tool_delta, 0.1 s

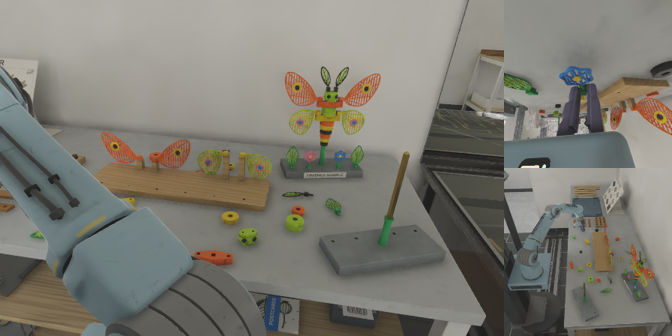R -463 424 678, 45 87 17, -36 0 93, 11. Base. Camera 464, 2 45 89, 100 -4 0

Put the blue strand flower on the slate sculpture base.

R472486493508506503498
